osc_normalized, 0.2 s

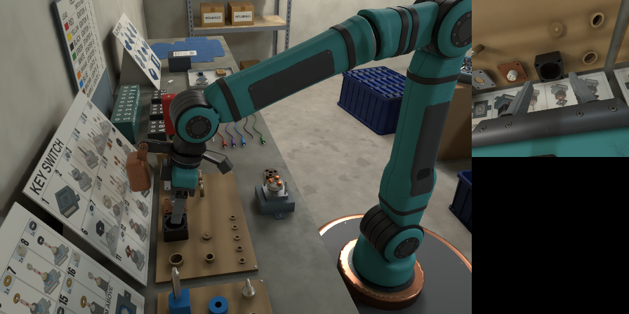R 670 -86 77, 24 -6 -97, 24 97 0, 66. Camera 791 529 596, -34 -77 -54, -91 41 -1

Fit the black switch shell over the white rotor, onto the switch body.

[0.009, 0.003, -0.021, 0.004, -0.002, -0.008, -0.20]
